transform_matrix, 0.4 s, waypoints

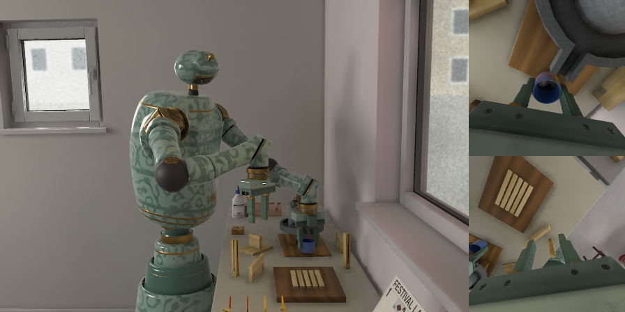R 401 -283 215, 0 -4 -100, -47 -88 3, 46. L 510 5 46, 0 0 -100, 85 53 0, 48. Base. Camera 749 -1625 597, -30 95 -14, 96 30 -2
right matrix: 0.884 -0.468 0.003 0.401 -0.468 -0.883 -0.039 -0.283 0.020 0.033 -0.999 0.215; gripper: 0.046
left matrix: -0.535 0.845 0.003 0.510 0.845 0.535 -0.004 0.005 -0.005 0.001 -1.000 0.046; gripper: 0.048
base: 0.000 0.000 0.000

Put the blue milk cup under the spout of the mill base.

left matrix: -0.536 0.844 0.002 0.507 0.844 0.536 -0.004 0.012 -0.005 0.000 -1.000 0.045; gripper: 0.042
